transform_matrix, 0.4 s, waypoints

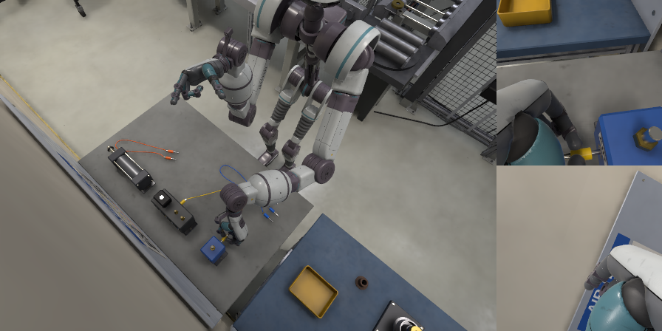R 671 -10 1446, 67 73 10, 74 -67 -11, 85, tips 21 -14 152, 22 129 153, 8 55 93. L 842 247 890, 45 -30 -84, 15 -90 40, 0, tips 23 -43 133, 27 -69 136, 9 -56 79. Base. Camera 997 446 2110, -35 -26 -90, -67 74 5
right matrix: 0.008 0.739 0.674 0.671 -0.148 -0.665 0.732 -0.010 0.989 -0.106 0.104 1.446; gripper: 0.085; thumb: 0.021 -0.014 0.152; index: 0.022 0.129 0.153; middle: 0.008 0.055 0.093
left matrix: 0.882 0.147 0.448 0.842 0.304 -0.904 -0.302 0.247 0.360 0.403 -0.842 0.890; gripper: 0.000; thumb: 0.023 -0.043 0.133; index: 0.027 -0.069 0.136; middle: 0.009 -0.056 0.079
base: 0.000 0.000 0.000

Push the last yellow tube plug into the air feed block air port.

right matrix: 0.010 0.739 0.674 0.673 -0.148 -0.665 0.732 -0.009 0.989 -0.107 0.103 1.445; middle: 0.009 0.055 0.094
left matrix: 0.882 0.150 0.447 0.852 0.306 -0.903 -0.301 0.248 0.358 0.403 -0.842 0.888; thumb: 0.029 -0.063 0.122; index: 0.032 -0.050 0.124; middle: 0.009 -0.056 0.078
